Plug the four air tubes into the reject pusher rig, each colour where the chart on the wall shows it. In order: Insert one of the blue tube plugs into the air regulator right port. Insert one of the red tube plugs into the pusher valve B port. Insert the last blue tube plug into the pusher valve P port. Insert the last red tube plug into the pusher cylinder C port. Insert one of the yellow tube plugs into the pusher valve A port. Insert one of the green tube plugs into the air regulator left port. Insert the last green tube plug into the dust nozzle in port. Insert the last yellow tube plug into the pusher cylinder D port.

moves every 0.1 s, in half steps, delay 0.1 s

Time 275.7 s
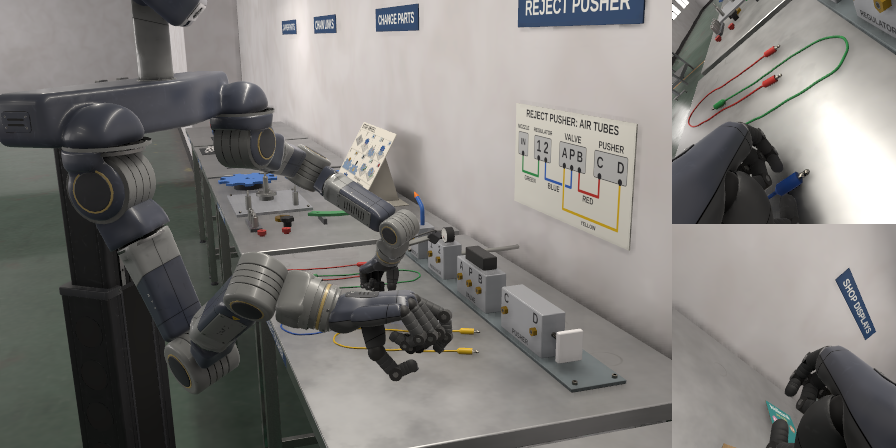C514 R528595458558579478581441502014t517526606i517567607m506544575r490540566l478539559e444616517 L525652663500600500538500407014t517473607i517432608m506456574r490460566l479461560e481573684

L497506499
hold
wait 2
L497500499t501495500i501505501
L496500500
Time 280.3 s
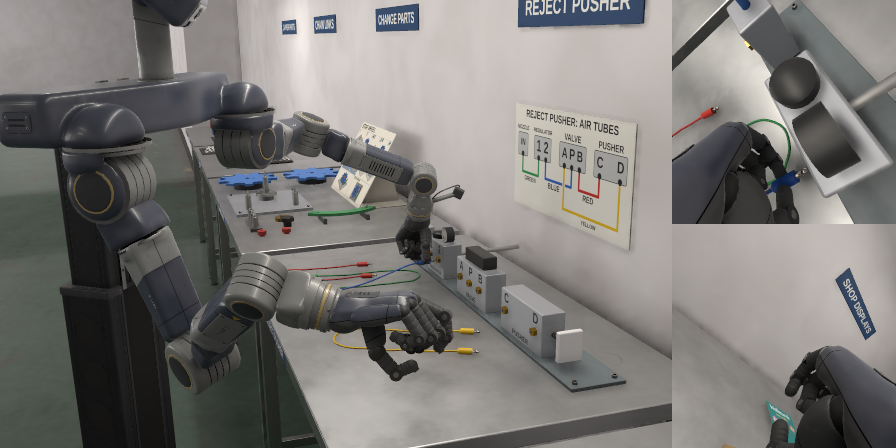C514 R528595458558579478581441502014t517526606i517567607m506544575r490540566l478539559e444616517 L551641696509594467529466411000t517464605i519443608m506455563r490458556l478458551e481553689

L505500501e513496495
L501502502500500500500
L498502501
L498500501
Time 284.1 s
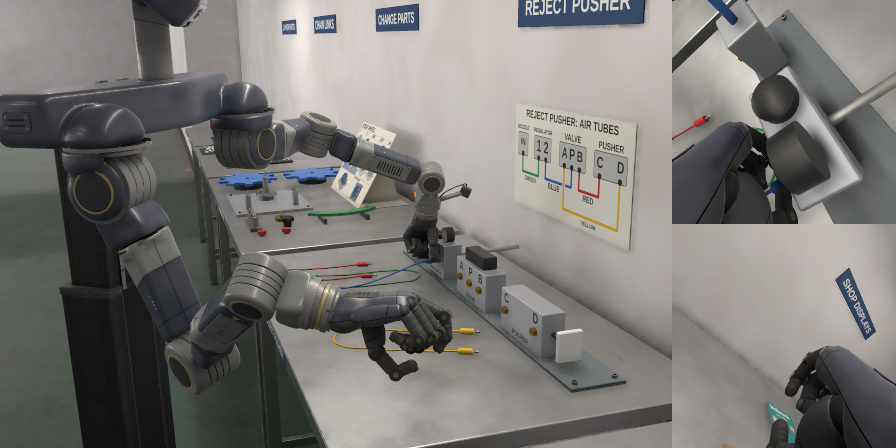C514 R527595458558579478581441502014t517526606i517567607m506544575r490540566l478539559e444616517 L556641698510594467528466410001t516464605i519442609m506455563r490457556l478458551e486553687

L495494499t500504501i499497499
L488488500t501507501i499493499m500501505r500502503l500501501
L483478503t501504500m500502507r500501503l501503503
L477470504503500498500t501502500i499497500m500502507r500502507l500501504
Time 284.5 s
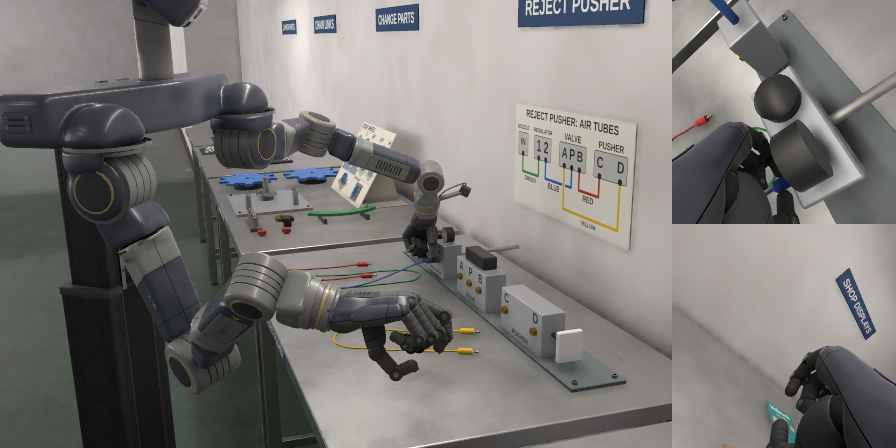C514 R528595458557579478581441502014t517526606i517567607m506544575r490540566l478539559e444616517 L555640698510594467528466410008t516469606i518438607m506456564r490457557l478459552e484553687

L465464504519500489500m500500506r500500504l501501503
L455458503537502481500i500501500m500499504r500500504e448446518
L444458502549502477500m500499503r500500502l501500502e450438513
L435464503553502476500r500500502l500500502
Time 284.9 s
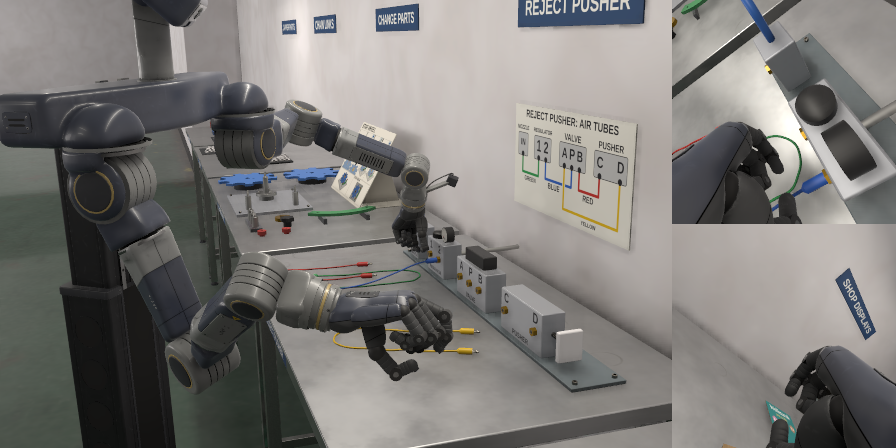C514 R528595458558579478581441502014t517526606i517567607m506544575r490540566l478539559e444616517 L549633699517597482525478406011t517471606i517434607m506457573r490459563l478461556e475545691

L424474504551504480500r500500502
L416484511546508488500l500500502e468482505
L410504520530510504500r500501501e464488505
L409522522509512520500r500501501e464484502
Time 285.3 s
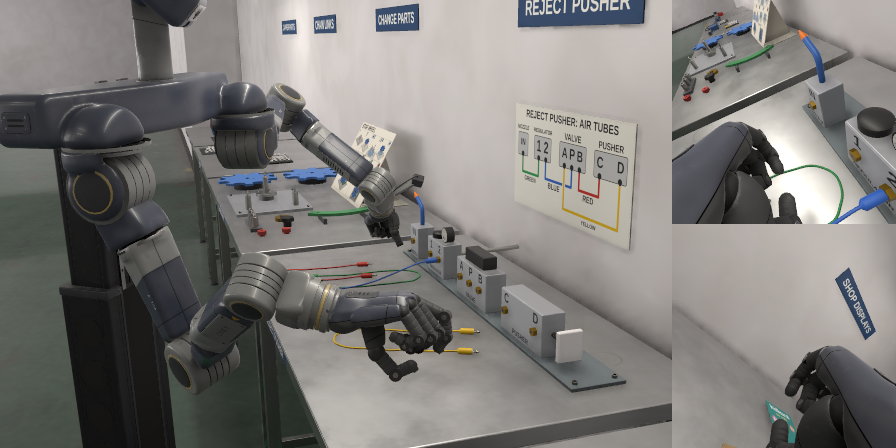C514 R528595458558579478581441502014t517526606i517567607m506544575r490540566l478539559e444616517 L533627703531593518520512403011t517471606i517435607m506457574r490459565l478461558e466537692

L422540521490510531500l501500501
L445550520477508536500
L466554513474506531500
L481550506476506523500e512510500
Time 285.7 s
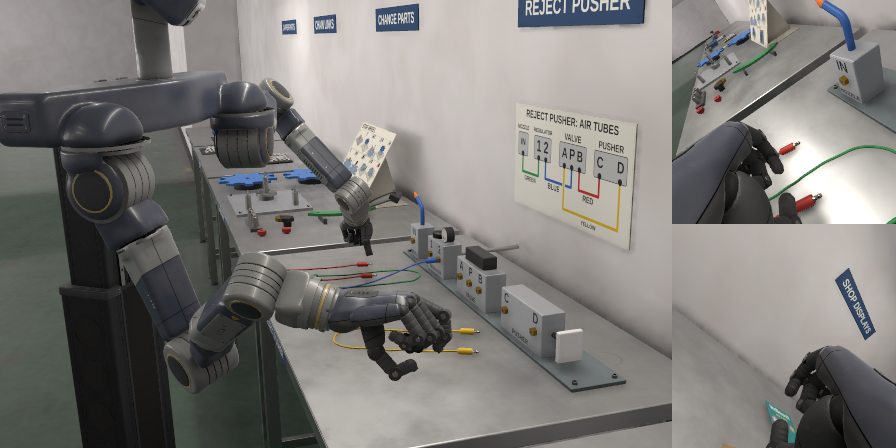C514 R527595458558579478581441502014t517526606i517567607m506544575r490540566l478539559e444616517 L515635708512599512510511401011t517471606i517435607m506457574r490460566l479461559e460534693

L489542504486504515500
L494532501494500506500
L496518498497500502500
hold
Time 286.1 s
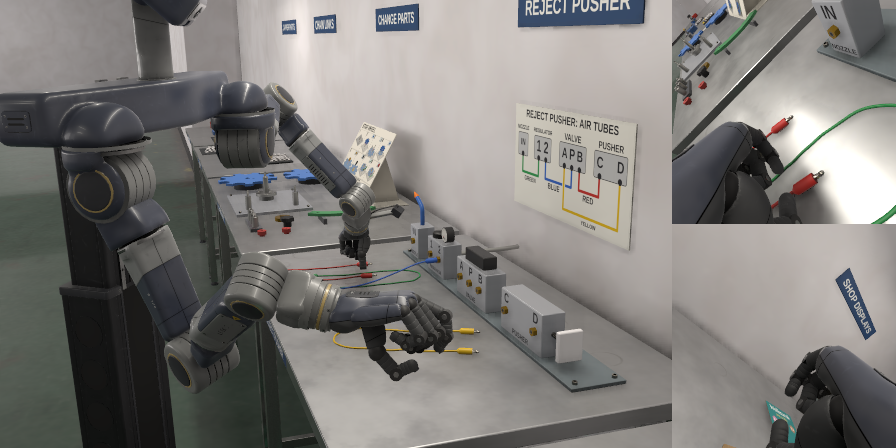C514 R528595458558579478581441502014t517526606i517567607m506544575r490540566l478539559e444616517 L512646708500600500506500400011t517471606i517435607m506457574r490460566l479461559e462538693

L497498499
hold
L498500501
L504510502502498499500
L506520503
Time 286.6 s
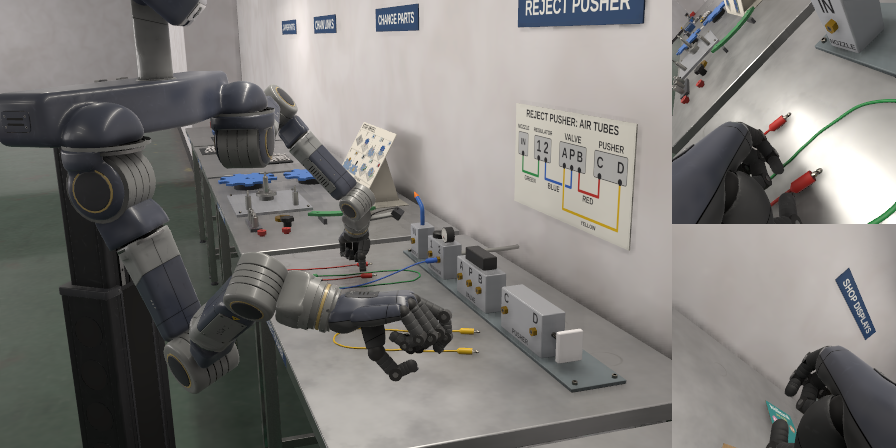C514 R527595458558579478581441502014t517526606i517567607m506544575r490540566l478539559e444616517 L512646708500600499506499400011t517471606i517435607m506457574r490460566l479461559e462538693

L505524504502498499500
L501526502
L500520500500498500500e515514498
L499514498e515510498
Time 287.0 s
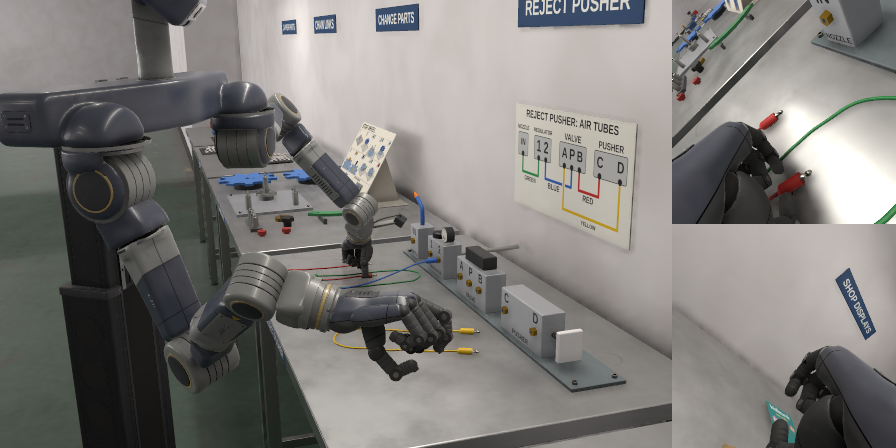C514 R528595458557579478581441502014t517526606i517567607m506544575r490540566l478539559e444616517 L514652709500600500507500400011t517471606i517435607m506457574r490460566l479461559e464544693

Le506508499
Lt501500500i500500501
hold
hold
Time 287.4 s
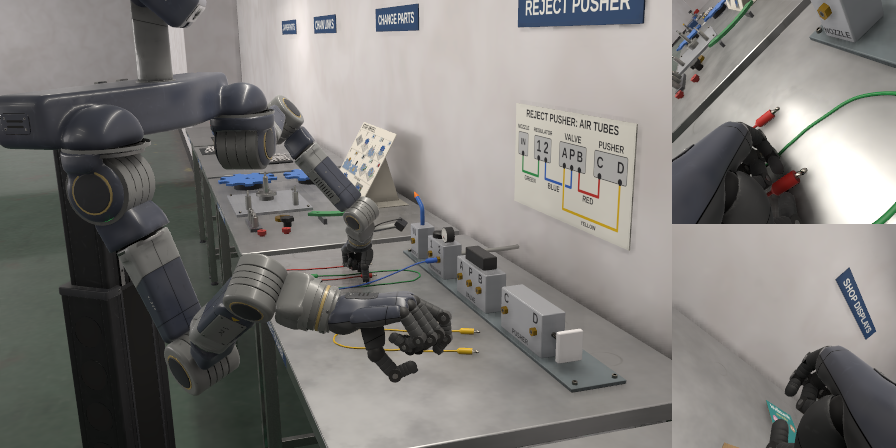C514 R527595458558579478581441502014t517526606i517567607m506544575r490540566l478539559e444617517 L514653709500600501508501400011t517471606i518435607m506457574r490460566l479461559e465545693

Lt500496500i500503501
Li500504501
hold
L498502497t500497500i501504500
